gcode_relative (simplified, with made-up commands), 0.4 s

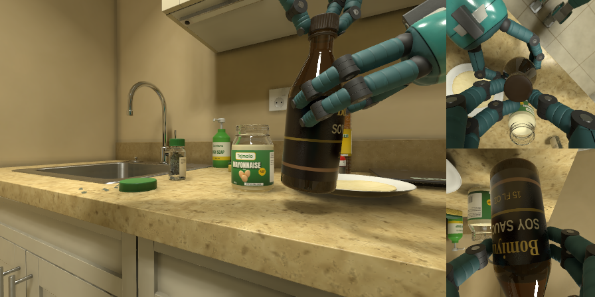R 459 59 128, 18 90 -40, -98 20 -1, 56, tips 0 -37 144, 12 35 147, -12 37 147. L 458 65 234, -1 0 -100, -66 75 0, 14, tips 0 16 144, 12 -23 147, -12 -8 143. Camera 178 43 86, 88 47 -1, 47 -88 0

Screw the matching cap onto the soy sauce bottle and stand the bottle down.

T1 G91 G1 X0.0 Y0.0 Z0.0 A0.0 B0.0 C0.0 S41.0
T2 G91 G1 X-0.7 Y-1.9 Z0.1 A0.2 B-0.5 C0.2 S1.6
T2 M100 (thumb) 0.0 23.8 12.4
T2 M100 (index) 0.0 -32.7 13.3
T2 M100 (middle) 0.0 -4.7 2.4
